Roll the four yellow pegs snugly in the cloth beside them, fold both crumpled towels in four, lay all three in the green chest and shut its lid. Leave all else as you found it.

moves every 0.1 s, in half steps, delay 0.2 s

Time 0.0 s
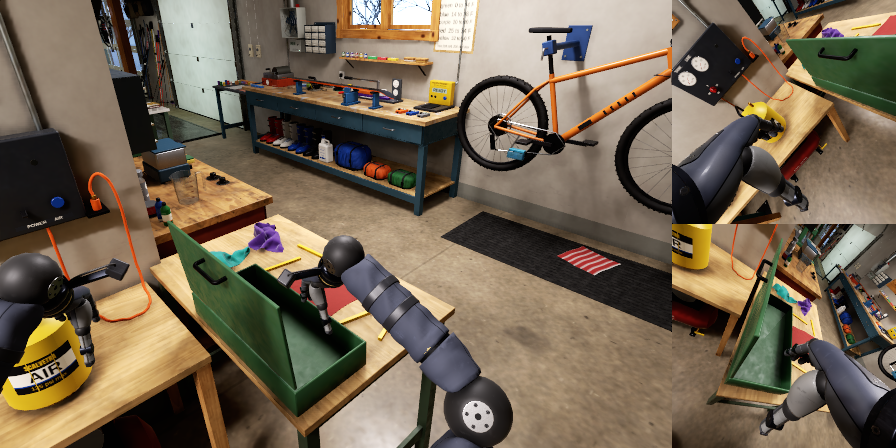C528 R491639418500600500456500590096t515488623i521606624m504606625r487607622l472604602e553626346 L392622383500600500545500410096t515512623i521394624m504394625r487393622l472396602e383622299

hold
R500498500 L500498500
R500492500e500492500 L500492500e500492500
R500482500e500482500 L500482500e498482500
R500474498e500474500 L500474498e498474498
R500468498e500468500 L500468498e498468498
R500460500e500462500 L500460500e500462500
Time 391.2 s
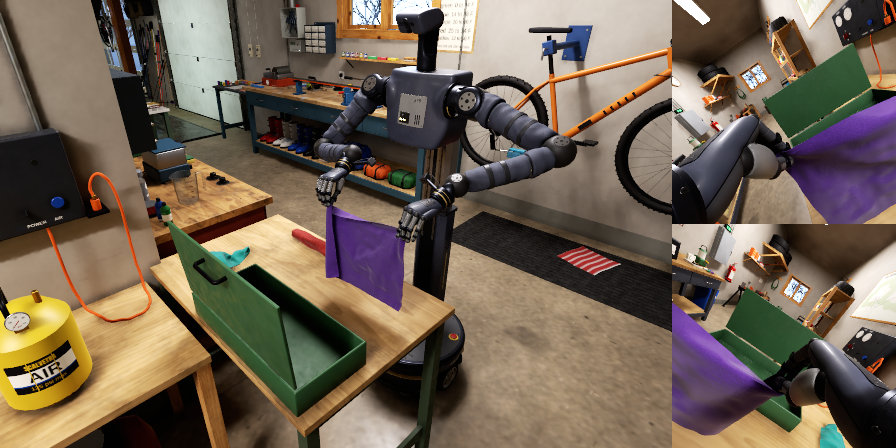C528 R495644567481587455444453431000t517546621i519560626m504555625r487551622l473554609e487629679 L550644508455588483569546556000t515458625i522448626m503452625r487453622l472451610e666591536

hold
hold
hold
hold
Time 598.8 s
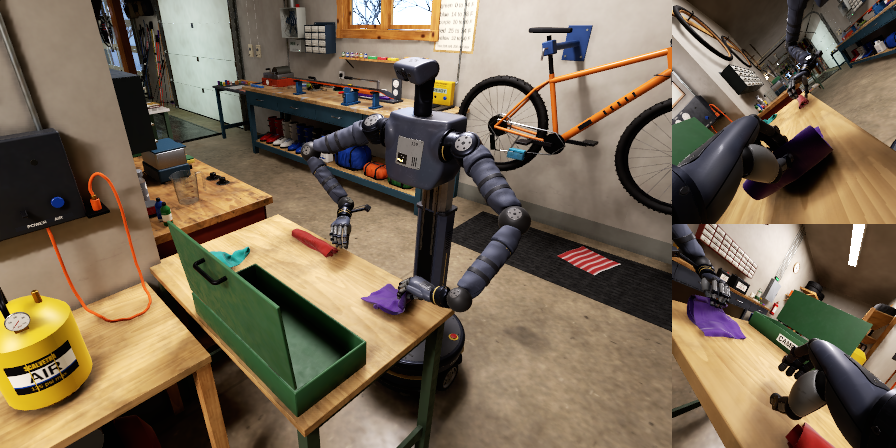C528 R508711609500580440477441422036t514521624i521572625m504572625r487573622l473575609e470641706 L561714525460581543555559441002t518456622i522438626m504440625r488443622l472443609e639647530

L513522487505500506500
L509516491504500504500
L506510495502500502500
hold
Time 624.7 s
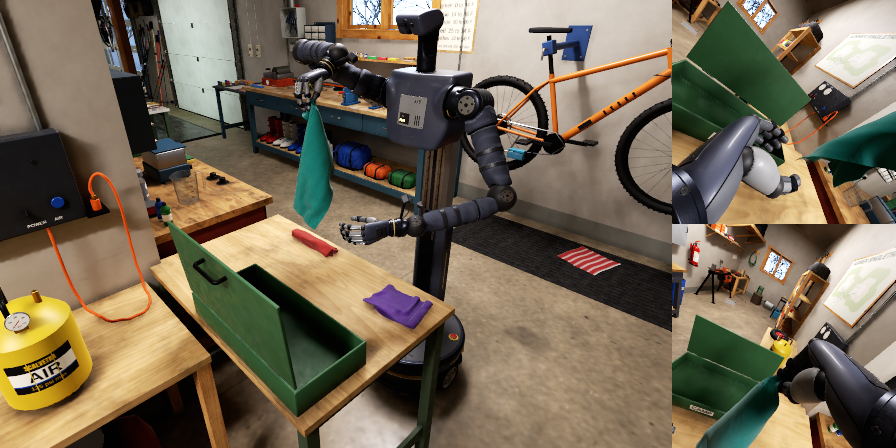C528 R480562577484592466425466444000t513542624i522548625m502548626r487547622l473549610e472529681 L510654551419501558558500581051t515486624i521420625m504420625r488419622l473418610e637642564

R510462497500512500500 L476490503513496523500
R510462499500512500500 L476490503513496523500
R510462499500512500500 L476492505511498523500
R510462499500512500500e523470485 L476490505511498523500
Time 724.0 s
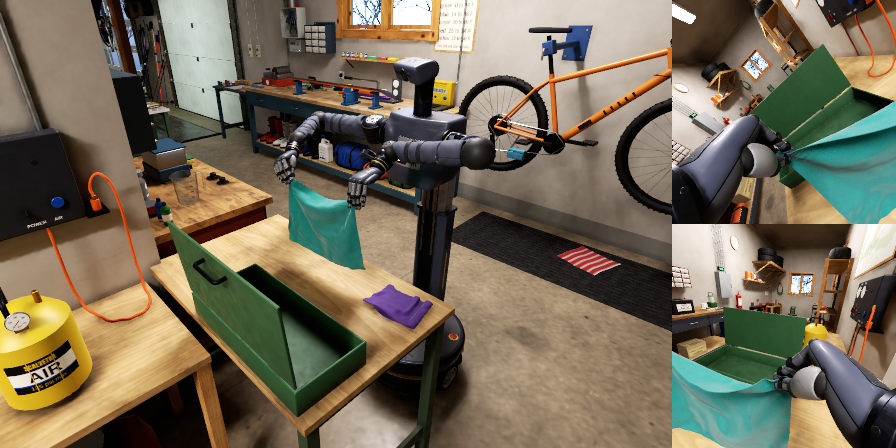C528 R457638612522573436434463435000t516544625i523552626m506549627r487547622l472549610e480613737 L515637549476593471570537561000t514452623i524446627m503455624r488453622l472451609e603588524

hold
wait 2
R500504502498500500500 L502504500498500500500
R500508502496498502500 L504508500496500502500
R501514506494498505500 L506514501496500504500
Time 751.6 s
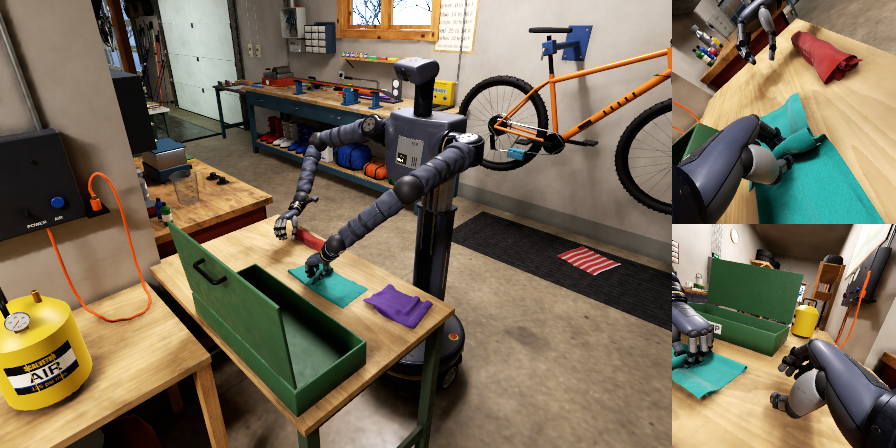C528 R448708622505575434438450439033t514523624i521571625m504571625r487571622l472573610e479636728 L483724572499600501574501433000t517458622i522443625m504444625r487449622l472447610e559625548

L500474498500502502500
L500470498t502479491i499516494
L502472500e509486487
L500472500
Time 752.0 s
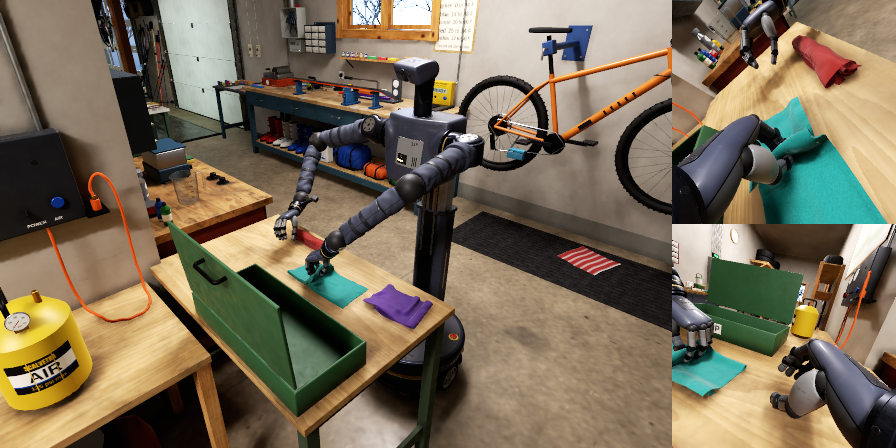C528 R448708622505575434438450439033t514523624i521571625m504571625r487571622l472573610e479636728 L483719572499600501574502432000t516458622i521443625m504444625r487450622l472448610e560622546

L502474500502502500500t502478490m501509497r500501499l500501500
L500472500
L500474500i498517493e511488489
L500480500m500510495r500501500
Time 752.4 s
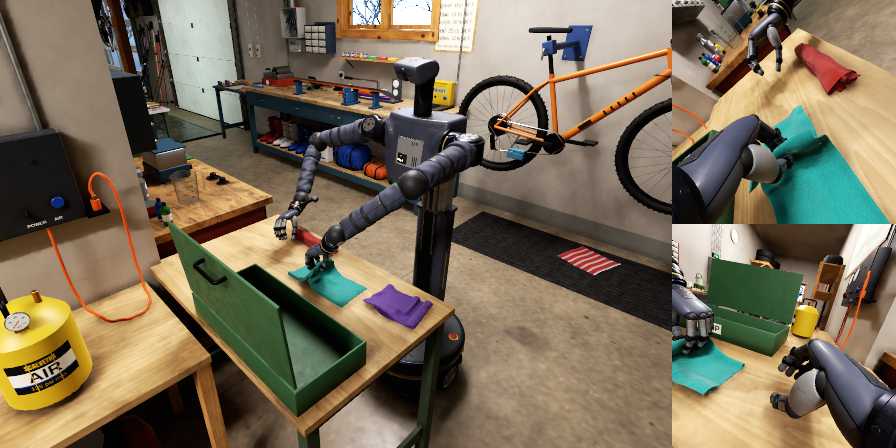C528 R448708622505575434438450439033t514523624i521571625m504571625r487571622l472573610e479636728 L483713572499600502573502431000t517458623i522443626m505445626r487451621l472449610e562618544

L502488498i497517493
L500492500
hold
hold
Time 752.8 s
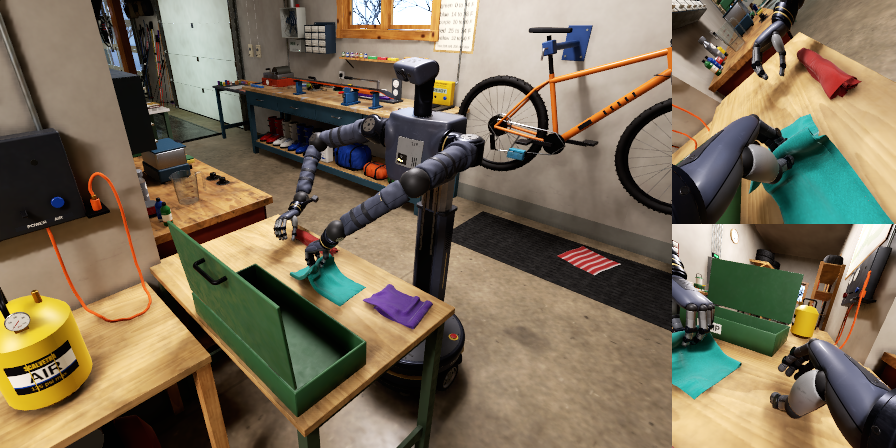C528 R448708622505575434438450439033t514523624i521571625m504571625r487571622l472573610e479636728 L483710572499600502573502432000t517458623i521443626m504446625r487451621l472449610e563616542

L500500500
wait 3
L500496500500502502500
L500490500e511506491
L502480500e513496489
L502472498e511490489
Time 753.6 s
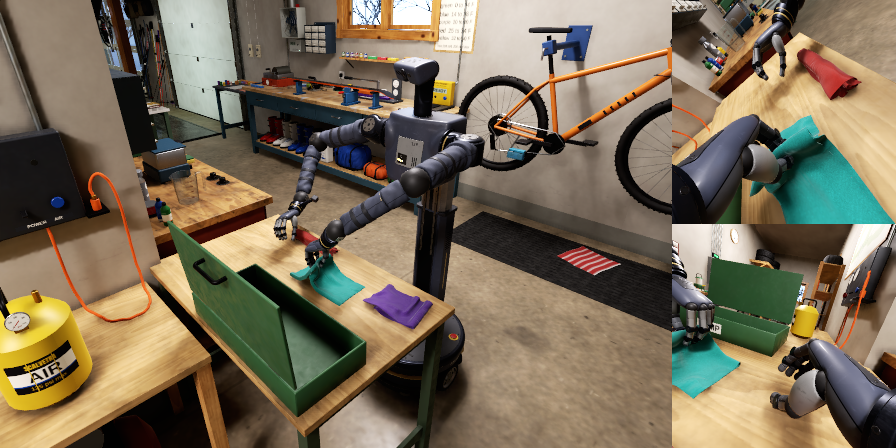C528 R448708622505575434438450439033t514523624i521571625m504571625r487571622l472573610e479636728 L483710572498600502572503431000t517458623i521443626m504446625r487451621l472449610e564617542

L502464498e513488487
L500462500502500500500e513484489
L500462498e505476493
L502462500
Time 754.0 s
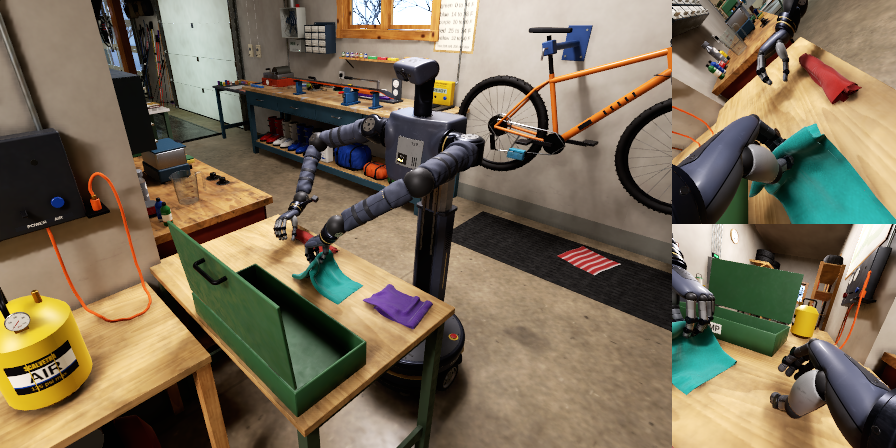C528 R448708622505575434438450439033t514523624i521571625m504571625r487571622l472573610e479636728 L484703572498600502572503431000t517458623i521443626m504446625r487451621l472449610e566614539

L502462500500502502500
L500462500
L500462498
L500462498502500500500
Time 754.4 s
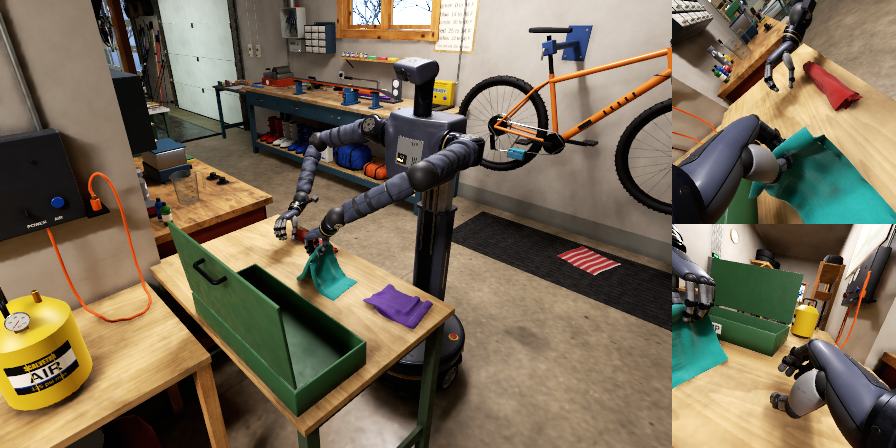C528 R448708622505575434438450439033t514523624i521571625m504571625r487571622l472573610e479636728 L484695572497600503572504430000t517458623i521443626m504446625r487451621l472449610e568608538

L500462500
L500462500
L502462500500500502500
L500462500
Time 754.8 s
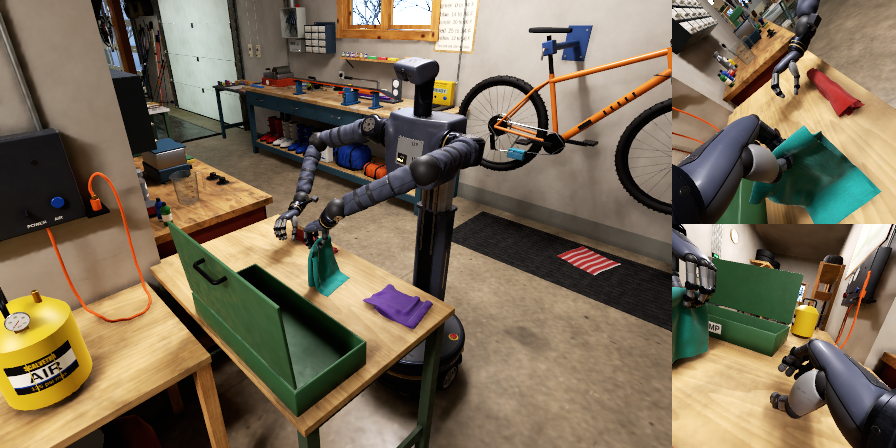C528 R448708622505575434438450439033t514523624i521571625m504571625r487571622l472573610e479636728 L483687572497600504572505430000t517458623i521443626m504446625r487451621l472449610e569602537

L500462500502502502500
L500462500
L498464500502502500500
L496464500502502502500
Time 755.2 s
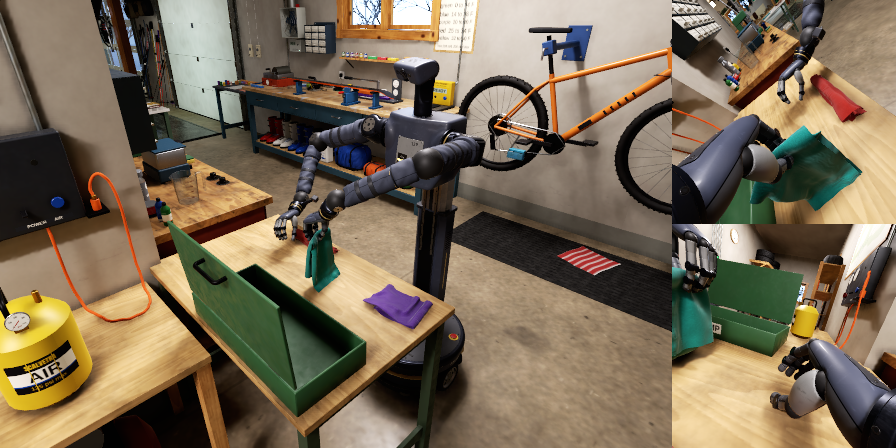C528 R448708622505575434438450439033t514523624i521571625m504571625r487571622l472573610e479636728 L483678572496600504571506430000t517458623i521443626m504446625r487451621l472449610e571598536

L496464500
L496462502500502502500
L494462503
L494462503502502500500
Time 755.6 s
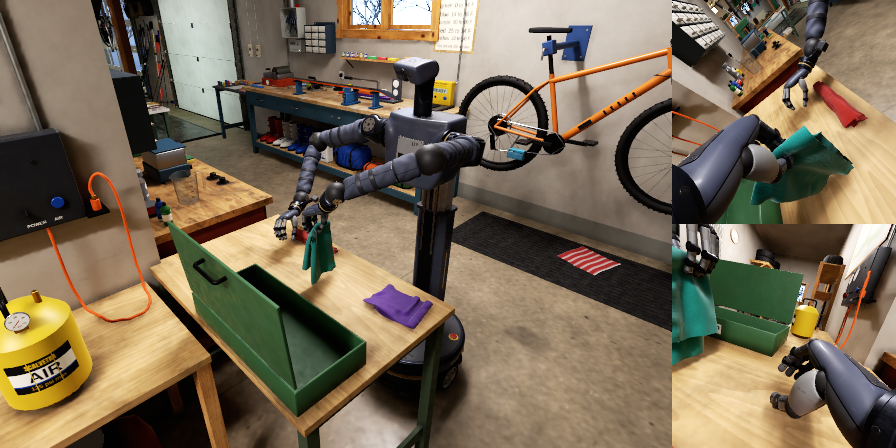C528 R448708622505575434438450439033t514523624i521571625m504571625r487571622l472573610e479636728 L483671572495600505570508429000t517458623i521443626m504446625r487451621l472449610e572594536

L492462505502502502500
L492464505502502502500
L492464505502502502500
L490462505502502502500
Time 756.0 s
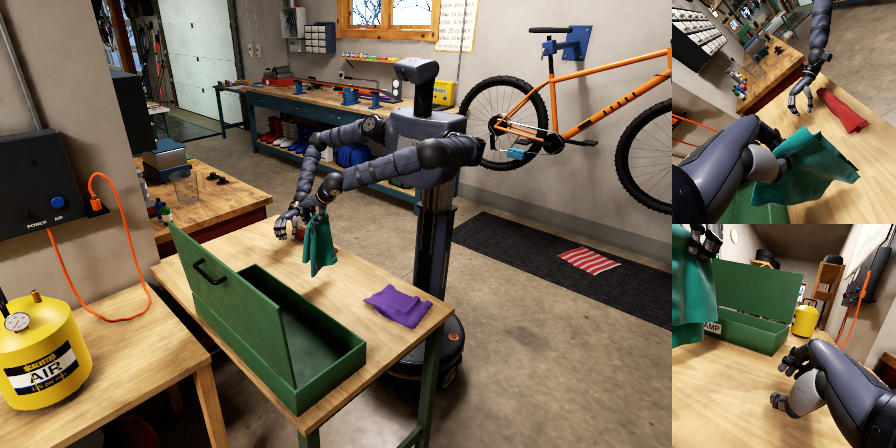C528 R448708622505575434438450439033t514523624i521571625m504571625r487571622l472573610e479636728 L481663573494600506569509428000t517458623i521443626m504446625r487451621l472449610e572591537

L490466505
L492470505500502500500
L494478503500502500500l500501500
L496486502
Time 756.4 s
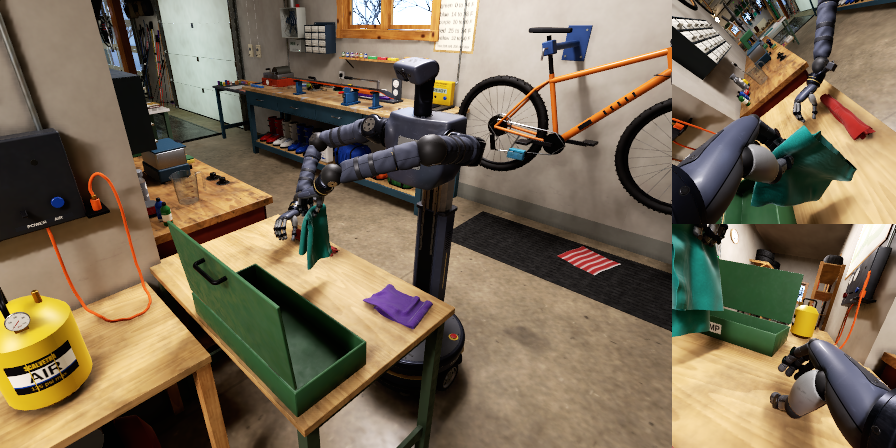C528 R448708622505575434438450439033t514523624i521571625m504571625r487571622l472573610e479636728 L479654574493599508568510427000t517458623i521443626m504446625r487451621l472449610e572588538

hold
hold
hold
hold
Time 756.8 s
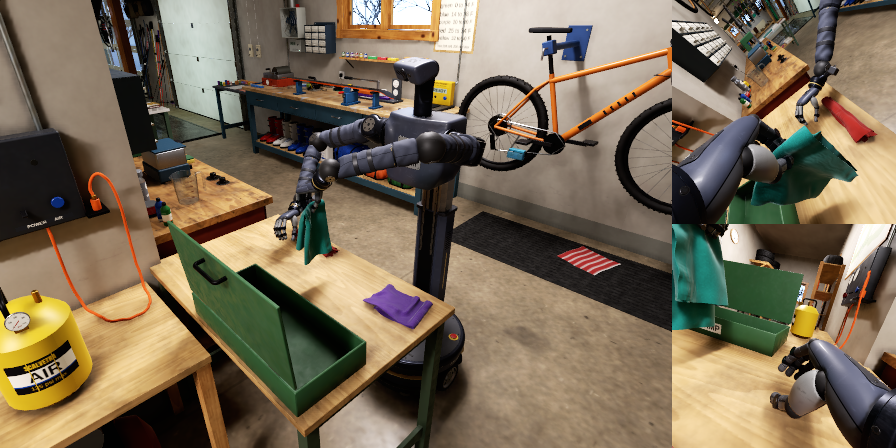C528 R448708622505575434438450439033t514523624i521571625m504571625r487571622l472573610e479636728 L478653574493599508567510427000t517458623i521443626m504446625r487451621l472450610e571587539

hold
hold
hold
hold
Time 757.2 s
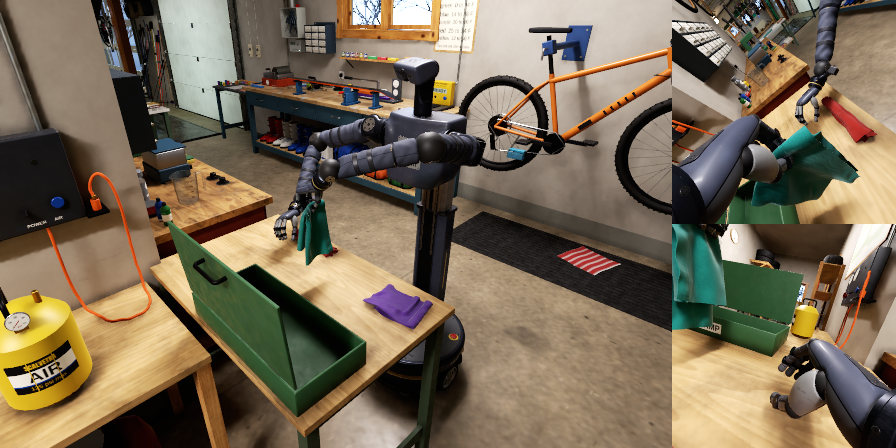C528 R448708622505575434438450439033t514523624i521571625m504571625r487571622l472573610e479636728 L478653574493599508568510427000t517458623i521443626m504446625r487451621l472450610e571587539

hold
hold
hold
hold
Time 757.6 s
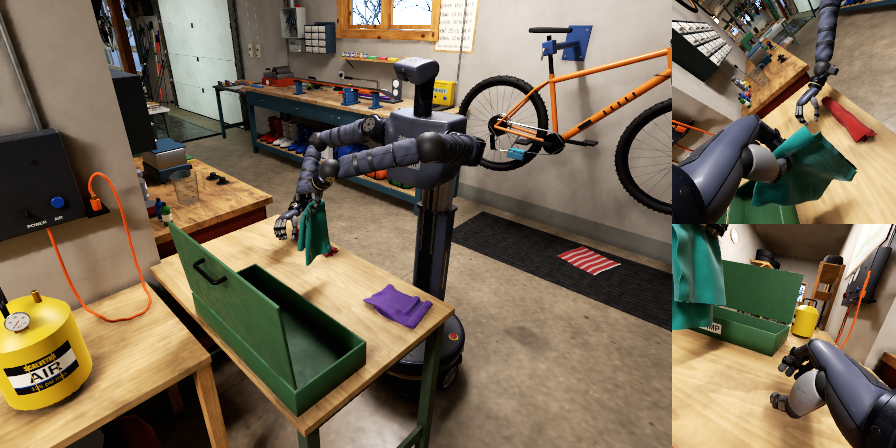C528 R448708622505575434438450439033t514523624i521571625m504571625r487571622l472573610e479636728 L478653574493599508568510427000t517458623i521443626m504446625r487451621l472450610e571587539

hold
hold
hold
hold
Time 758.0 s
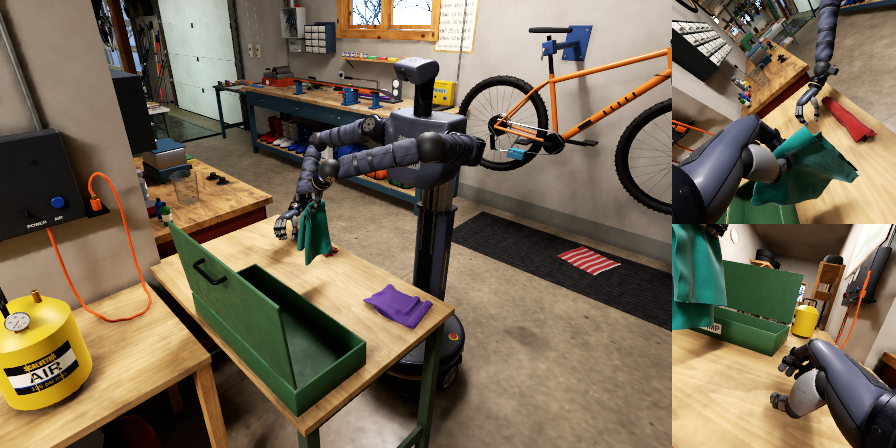C528 R448708622505575434438450439033t514523624i521571625m504571625r487571622l472573610e479636728 L478653574493599508568510427000t517458623i521443626m504446625r487451621l472450610e571587539

hold
hold
hold
hold
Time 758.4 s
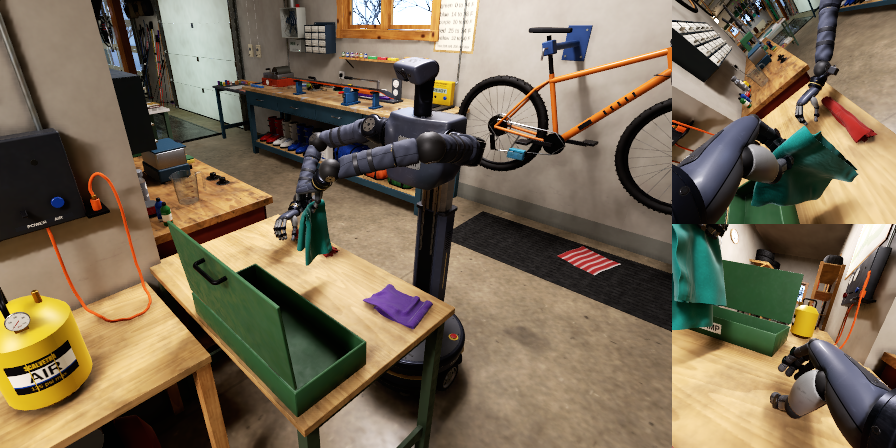C528 R448708622505575434438450439033t514523624i521571625m504571625r487571622l472573610e479636728 L478653574493599508568510427000t517458623i521443626m504446625r487451621l472450610e571587539

R506498497502498500500
R514496496504496498500t501499500i500501500m500501500r500501500l500502500
R523490493508492495500
R531488491509488493500t500498500i500502500m500501500r500502500
R539486490513486491500i500501500m500501500
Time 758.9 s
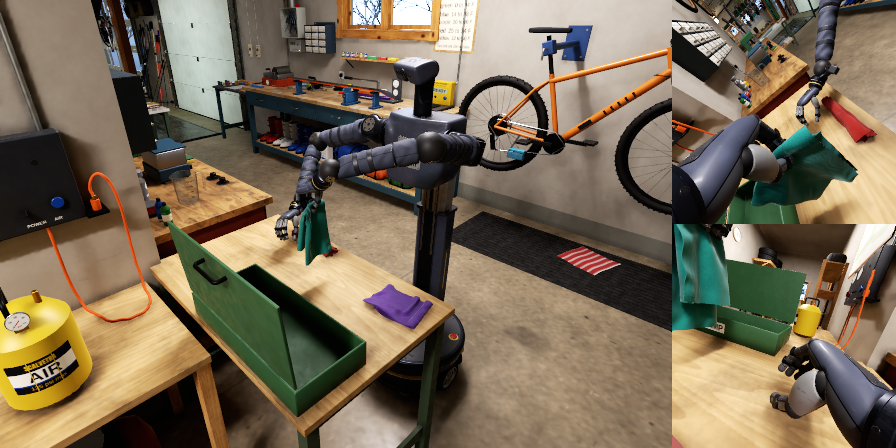C528 R451707622508577437440453435035t515522624i521572625m504572625r487572622l472574610e479635728 L478653574493599508568510427000t517458623i521443626m504446625r487451621l472450610e571587539

R544486493515486490500t500498500i500502500m500502500r500502500l500502500
R542484497517486492500i500501500
R542484499517486494500t500498500i500502500m500502500r500502500l500502500
R542482501519488494500e511498513
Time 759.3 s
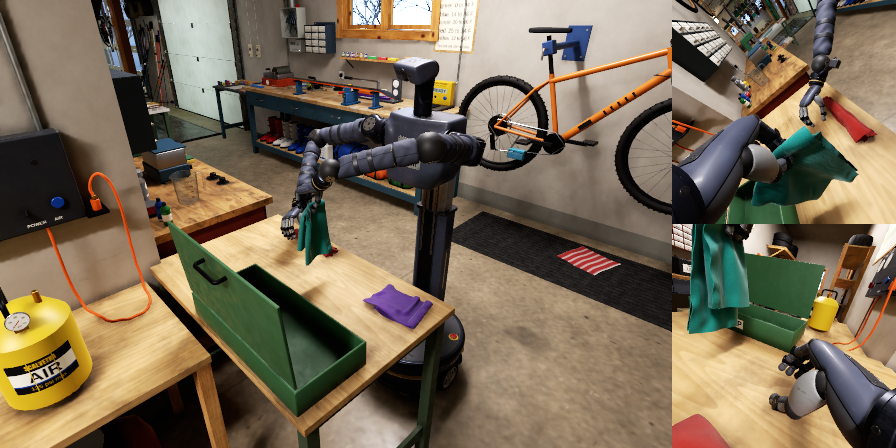C528 R460705621520582447444465425038t515520624i521574625m504574625r487574622l472576610e478631729 L478653574493599508568510427000t517458623i521443626m504446625r487451621l472450610e571587539

R539482506522490496500t500498500i500502500m500502500r500502500l500502500e516506520
R536484514522492498500e516504520
R532482515522494500500t500498500i500502500m500502500r500502500l500502500e510496515
R528480517522498502500e503484510
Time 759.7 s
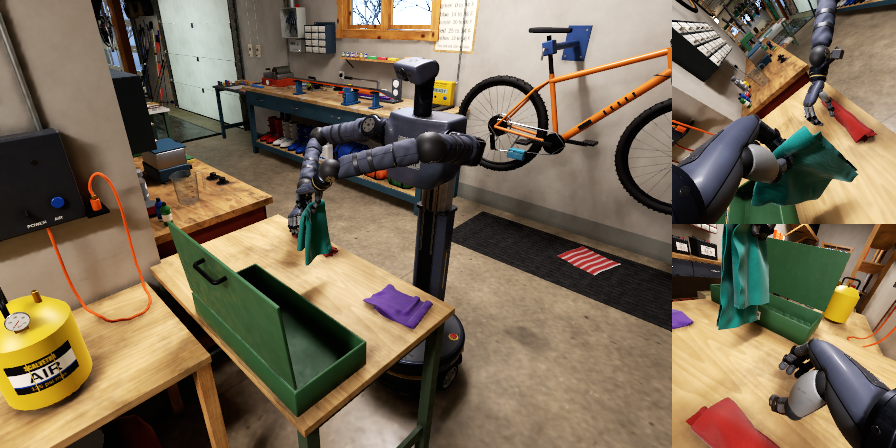C528 R469701623526590464450481416042t515518624i521576626m504576625r487576622l472578610e480631733 L478653574493599508568510427000t517458623i521443626m504446625r487451621l472450610e571587539

R522478520521500506500t500498500i500502500m500502500r500502500l500502500
R519482522521502508500t500498500
R517488526519506506500t500498500i500502500m500502500r500502500l500502500
R511496531517512506500t500498500 L500498500
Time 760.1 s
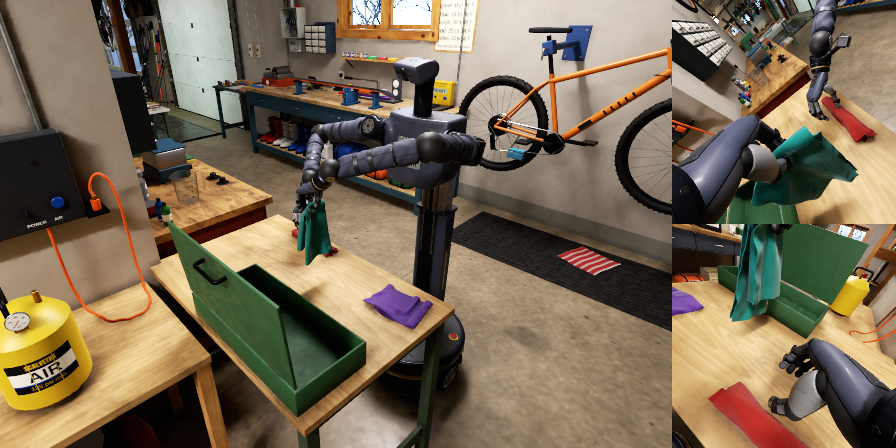C528 R473697628522595477450491414046t515517624i521578625m504578626r487578622l472580610e481627735 L478653574493599508568510427000t517458623i521443626m504446625r487451621l472450610e571587539

R508502535513516509500t500498500i500502500m500502500r500502500l500502500
R504506534511518509500
R501510530511516509500t500498500i500502500r500502500l500502500
R496514523513512513500m500501500
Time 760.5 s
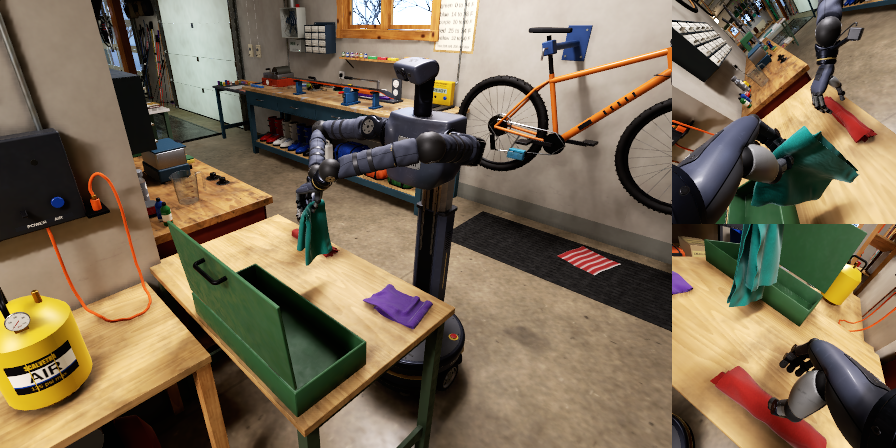C528 R475698636514598486440497420051t515514624i521580625m504580626r487580622l472582610e483623738 L478653574493599508568510427000t517458623i521443626m504446625r487451621l472450610e571587539

R494520515514508515500m500501500
R493528509514504515500
R495532509513500513500
R497528506509498511500
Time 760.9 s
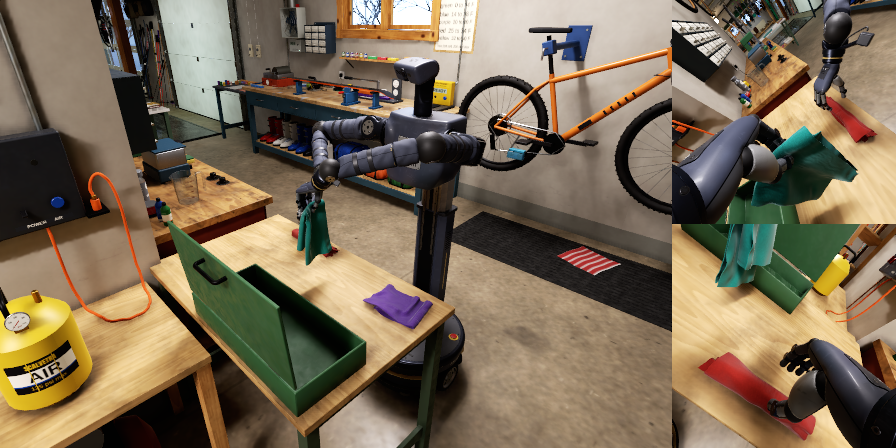C528 R473703640503600495436498423053t514513624i521581625m504581626r487581622l472583610e483627737 L478653574493599508568510427000t517458623i521443626m504446625r487451621l472450610e571587539

R498518502505500508500
R500508502502500504500
hold
hold
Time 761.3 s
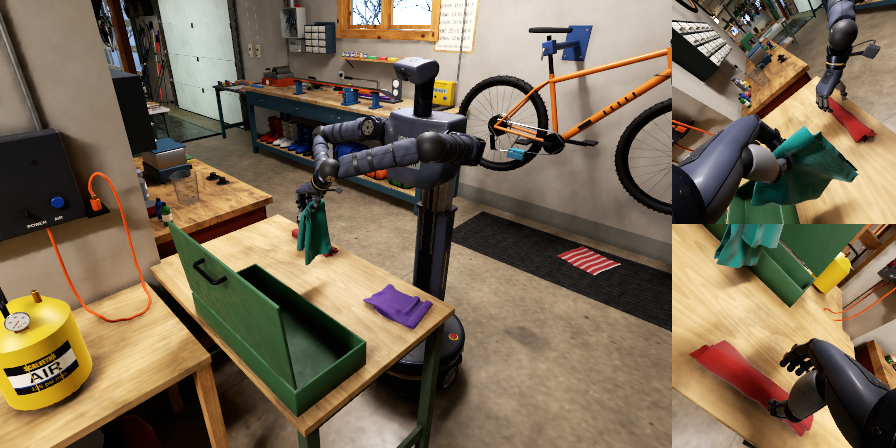C528 R472706641498600499436498423053t514513624i521581625m504581626r487581622l472583610e483630736 L478653574493599508568510427000t517458623i521443626m504446625r487451621l472450610e571587539

hold
R500504498t501499500i500501500m500501500l500501500
R500508498t501498500r500501500
R500516498i500501500m500501500
R500522498t500498500i500502500m500502500r500502500l500501500
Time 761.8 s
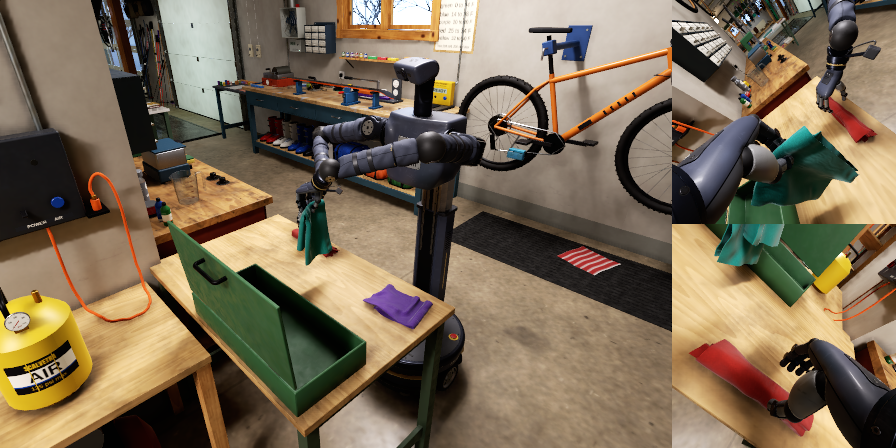C528 R472707640498600498437498423054t515512624i521581625m504582626r487582622l472584610e483631736 L478653574493599508568510427000t517458623i521443626m504446625r487451621l472450610e571587539

R500528498
R500530498l500501500
R500530500
R502530500500500498500
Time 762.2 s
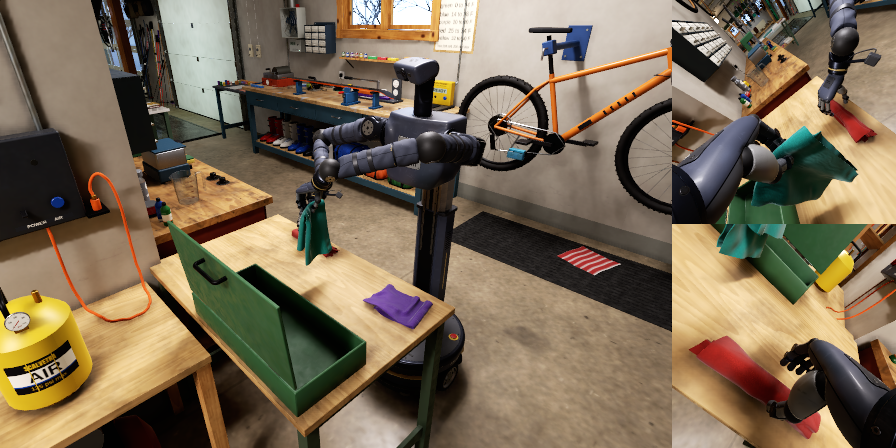C528 R472713640499600499436498423057t515511624i521583625m504583625r487583621l472585610e484635735 L478653574493599508568510427000t517458623i521443626m504446625r487451621l472450610e571587539

R502530500
R500530500
R500528500
R500524500
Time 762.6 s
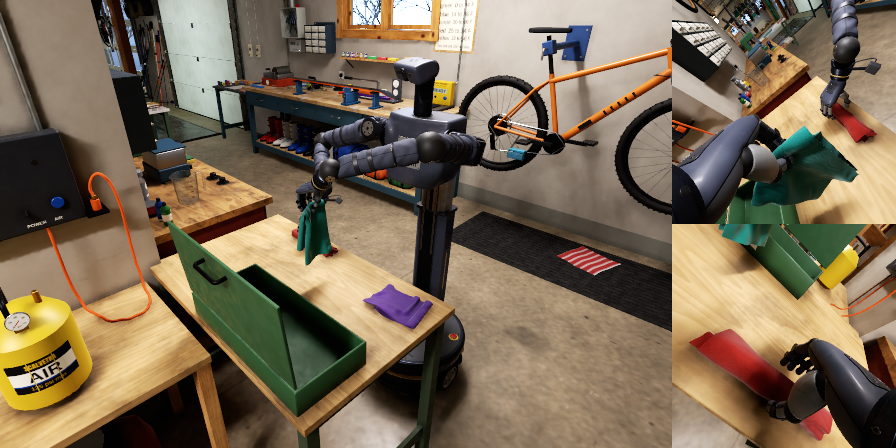C528 R472720640500600499436499423058t515511624i521583625m504583625r487583621l472586610e484639734 L478653574493599508568510427000t517458623i521443626m504446625r487451621l472450610e571587539

R500518500
R502510500
R502504500
hold
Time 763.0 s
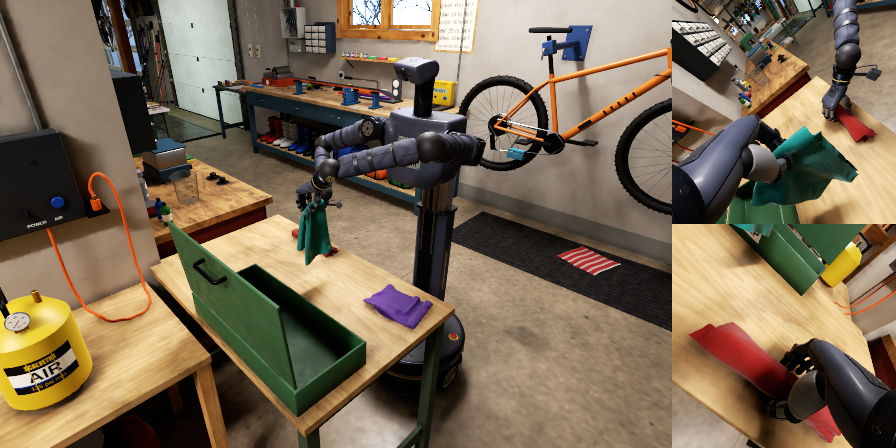C528 R472724640500600499436499423058t515511624i521583625m504583625r487583621l472586610e485642733 L478653574493599508568510427000t517458623i521443626m504446625r487451621l472450610e571587539

hold
Rt500504500i500496500m500496500r500496500l501497500
Rt500505500i500495500m500495500r500495500l501496500
Ri500495500m500495500
Rt500505500i500498500m500499500l500497499
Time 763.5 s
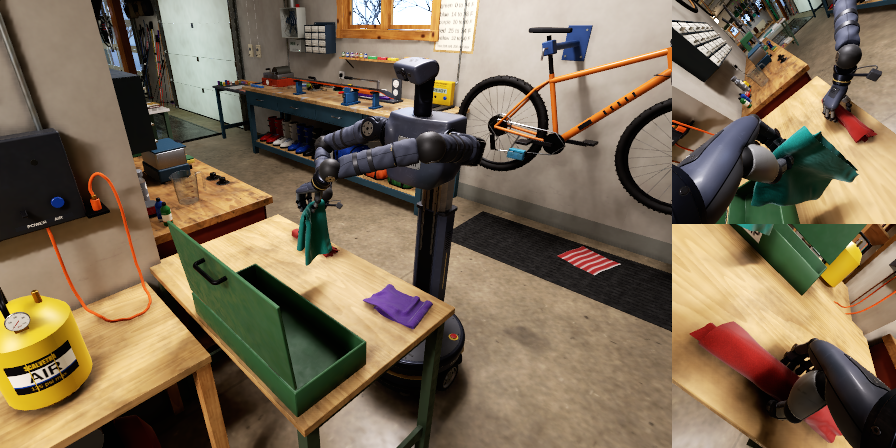C528 R472724640499600499436499423052t515513624i521580625m504580626r487580622l473583610e485642733 L478653574493599508568510427000t517458623i521443626m504446625r487451621l472450610e571587539

Rt500502500i500497500m500497500r500497500l500499500
Rt500504500i500495500m500495500r500495500l500496500
Rt500504500i500495500m500495500l500495500
Rt500506499m500499499r500495500l500493500
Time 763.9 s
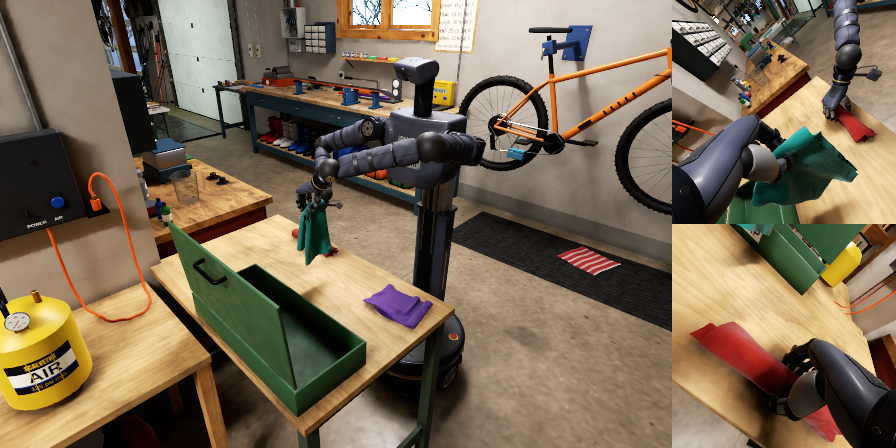C528 R472724640499600499436499423042t515518625i521575626m504575626r487575622l473579609e485642733 L478653574493599508568510427000t517458623i521443626m504446625r487451621l472450610e571587539

Rt500513498i500494499m500497499r500494500l500494500
Rt501518496i499491498m500495499l500495500
R500500500i499491498
Rt501515496i500490498m500496499r500497500l500497500
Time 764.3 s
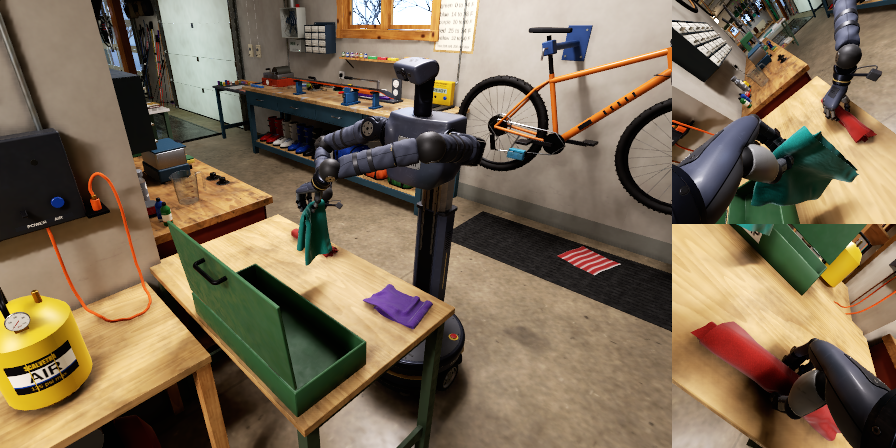C528 R472724640499600499436499423030t516526623i521572625m504571625r487570622l473571609e485642733 L478653574493599508568510427000t517458623i521443626m504446625r487451621l472450610e571587539

Rm500496499r500497500l500497500
Rt501515496i500489498
Rm500496499r501497500
Rm500496499
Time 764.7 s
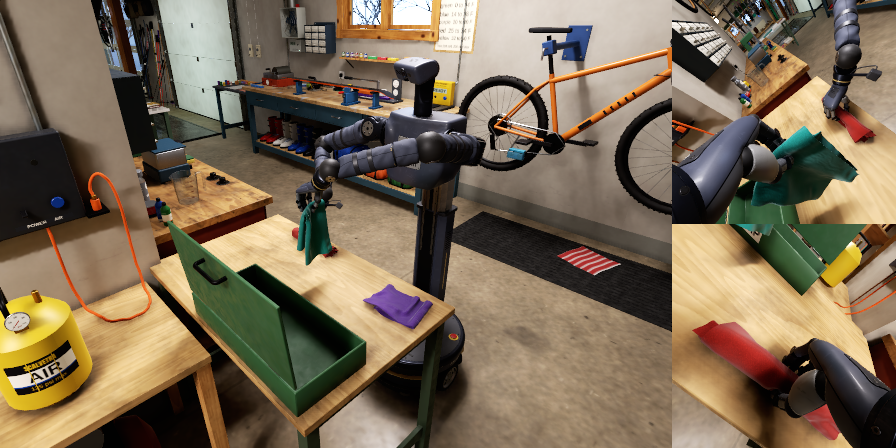C528 R472724640499600498436498423030t516526624i521571625m504570625r487569622l473569609e485642733 L478653574493599508568510427000t517458623i521443626m504446625r487451621l472450610e571587539

Rt501516496l500499500
Rm500496499r500497499
hold
Ri500489498l500499500
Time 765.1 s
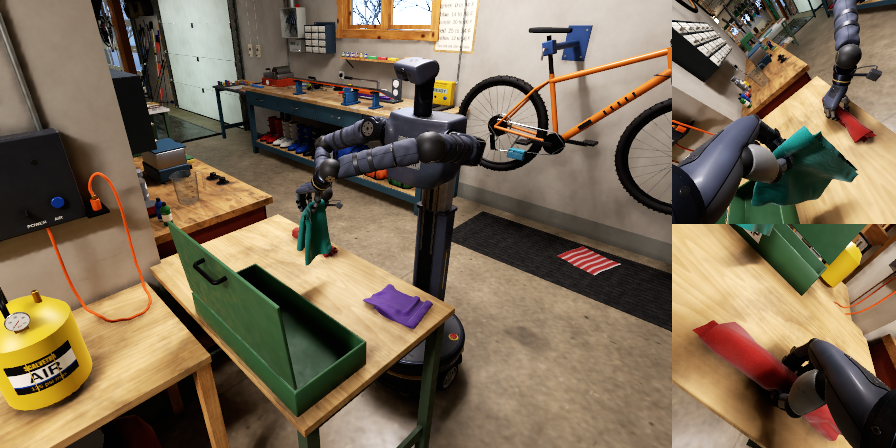C528 R472724640499600498436498423030t516526624i521571625m504570624r488568622l473568609e485642733 L478653574493599508568510427000t517458623i521443626m504446625r487451621l472450610e571587539

hold
Rm500496500
Rt500517495m500495499r500497500
Rl500499500
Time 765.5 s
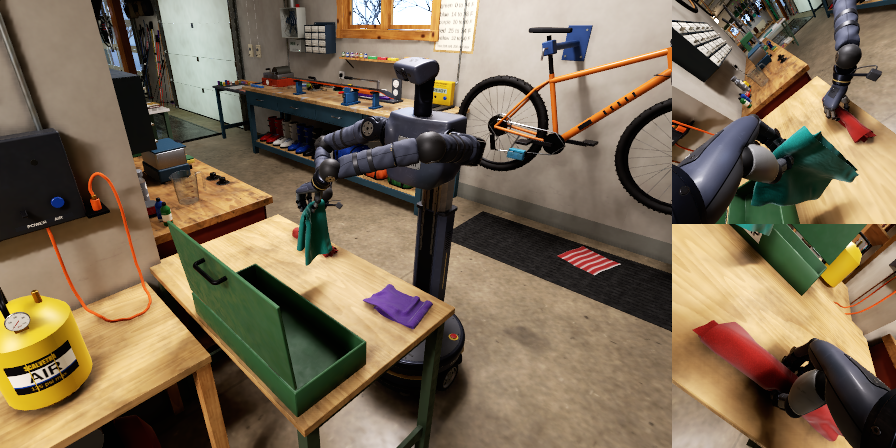C528 R472724640499600499436498423030t516526624i521571625m504570625r487568622l473567609e485642733 L478653574493599508568510427000t517458623i521443626m504446625r487451621l472450610e571587539

Ri499489498
hold
hold
Rr500497499
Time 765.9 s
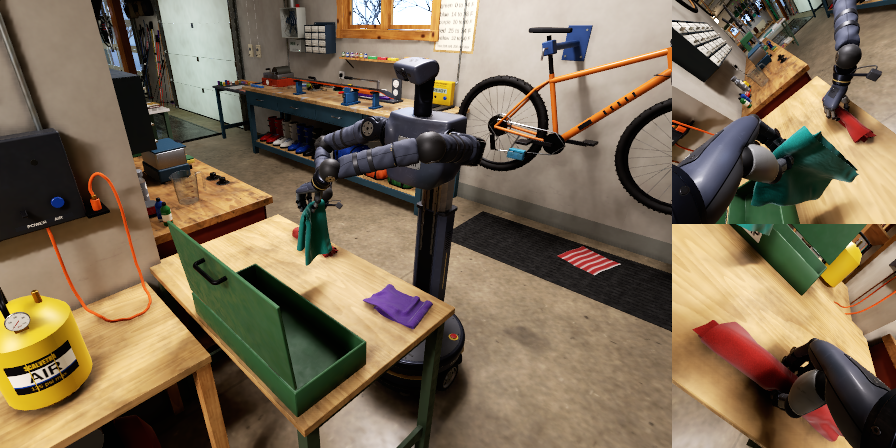C528 R472724640499600499436499423029t516526624i521571626m504569625r487567622l473567609e485642733 L478653574493599508568510427000t517458623i521443626m504446625r487451621l472450610e571587539

R500498500t501518495i500488497
R500496500
R500490500
R500484500
R500478500500500502500
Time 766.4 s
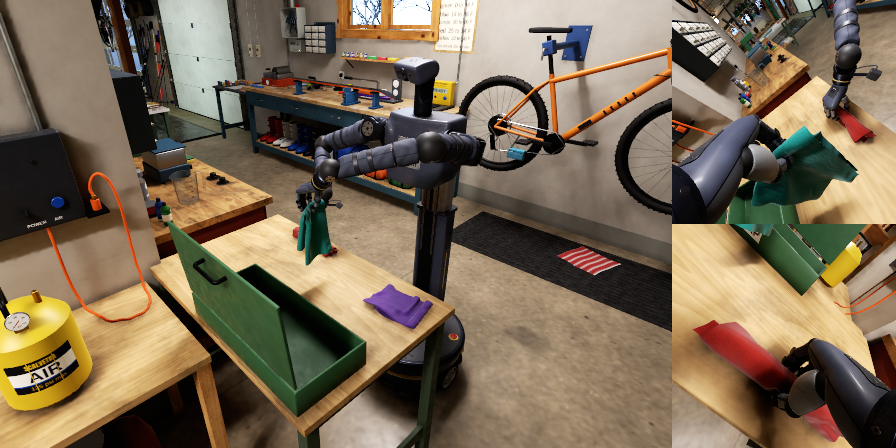C528 R472723640500600499436499423029t516525624i521570626m504569625r487567622l473567609e485641733 L478653574493599508568510427000t517458623i521443626m504446625r487451621l472450610e571587539

R500476500
R500474500
R500474502
R500474500
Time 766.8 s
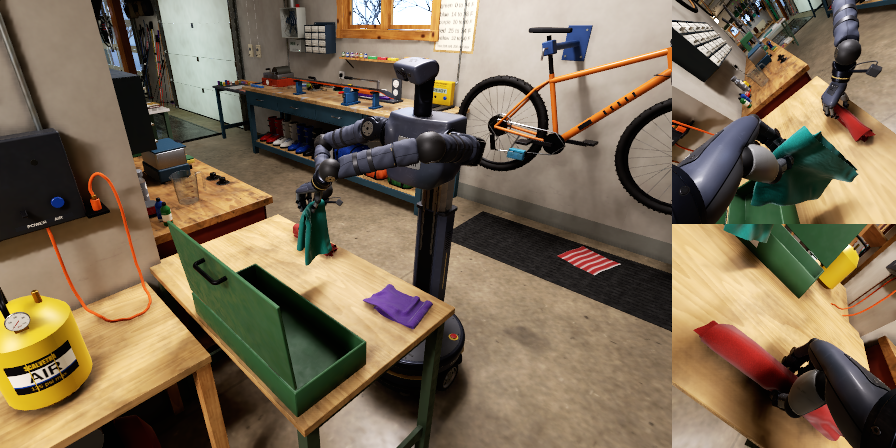C528 R472719640499600499436498423029t517525624i521570626m504569625r487567622l473566609e484638734 L478653574493599508568510427000t517458623i521443626m504446625r487451621l472450610e571587539

R498474500
R498472500
R498474498
R498474498
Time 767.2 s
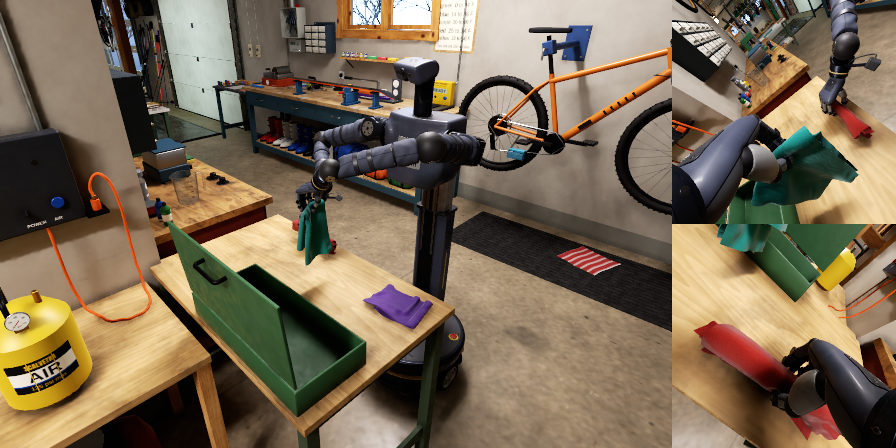C528 R472713640499600499436498423029t517525624i521570626m504569625r487567622l473566609e484635735 L478653574493599508568510427000t517458623i521443626m504446625r487451621l472450610e571587539

R498474498t500518495
R496474498
R496476498
R496476498
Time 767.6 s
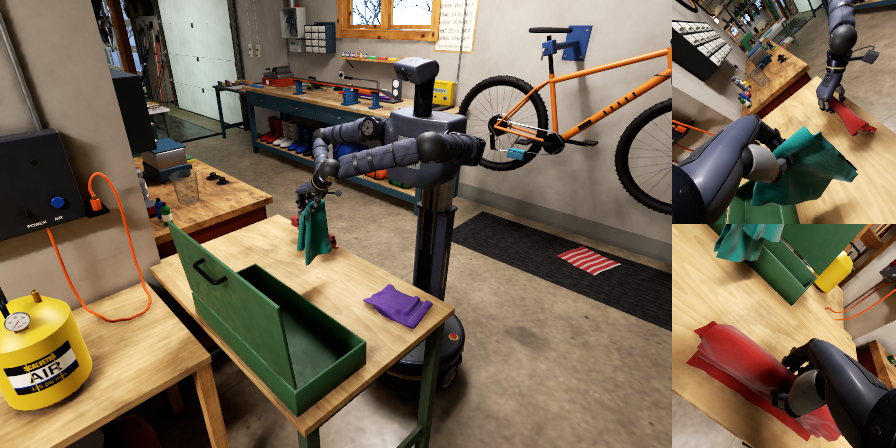C528 R471707640499600499436498423029t517525624i521570626m504569625r487567622l473566609e483632736 L478653574493599508568510427000t517458623i521443626m504446625r487451621l472450610e571587539

R496474496
R496474496
R496474496
R494476497
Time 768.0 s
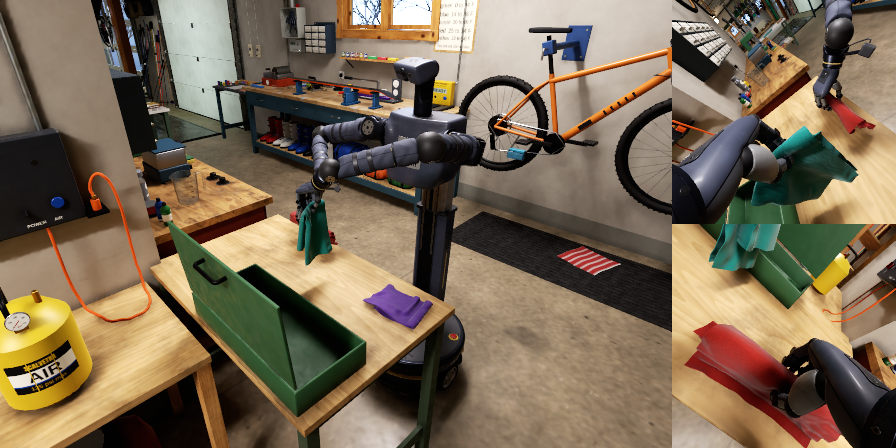C528 R470702639499600499436498423029t517525624i521570626m504569625r487567622l473566609e482629736 L478653574493599508568510427000t517458623i521443626m504446625r487451621l472450610e571587539

R494478497
R496482496
R498486498
R498492500
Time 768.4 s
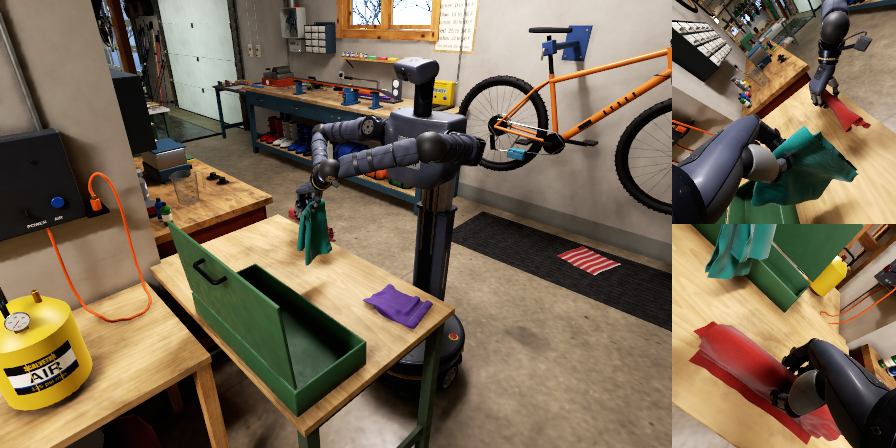C528 R469698638499600499436498423029t517525624i521570626m504569625r487567622l473566609e482627736 L478653574493599508568510427000t517458623i521443626m504446625r487451621l472450610e571587539

hold
hold
hold
hold
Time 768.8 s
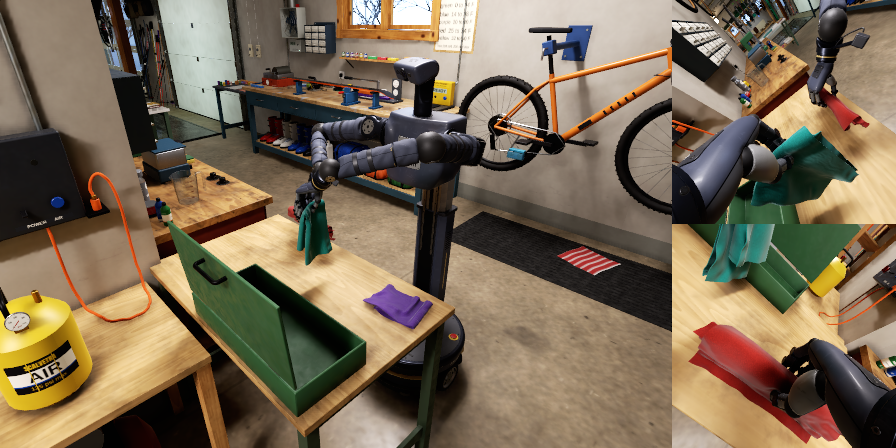C528 R468696638499600499436498423029t517525624i521570626m504569625r487567622l473566609e482627736 L478653574493599508568510427000t517458623i521443626m504446625r487451621l472450610e571587539

hold
hold
hold
hold
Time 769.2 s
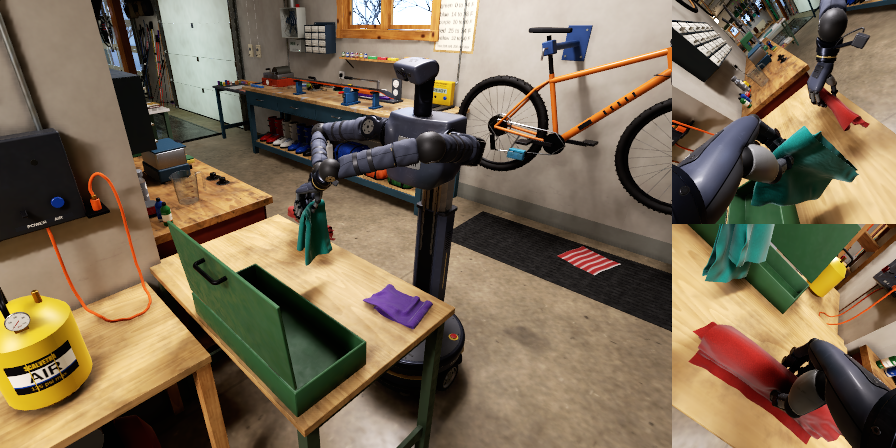C528 R468696638499600499436498423029t517525624i521570626m504569625r487567622l473566609e482627736 L478653574493599508568510427000t517458623i521443626m504446625r487451621l472450610e571587539

hold
hold
R498496500 L500498500
R494490501 L498498502
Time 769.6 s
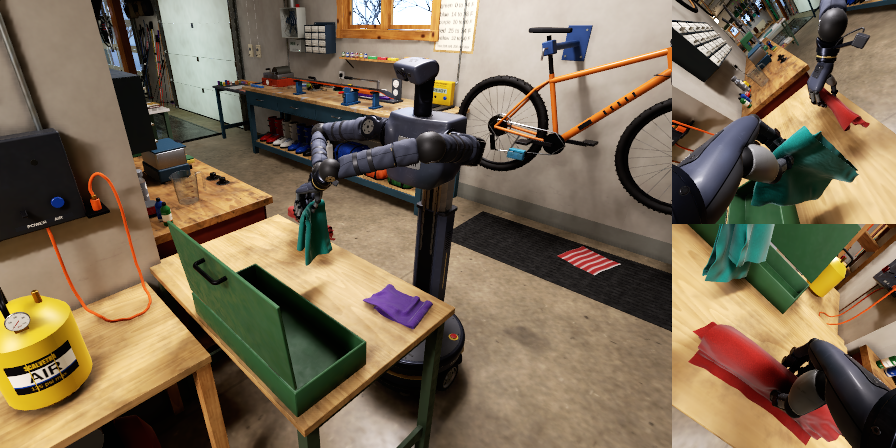C528 R468696638499600499436498423029t517525624i521570626m504569625r487567622l473566609e482627736 L478653574493599508568510427000t517458623i521443626m504446625r487451621l472450610e571587539

R488484503500502500500 L494494505
R485478506 L490492505502500502500
R481474506l500499500 L487492507
R478470504 L487494509
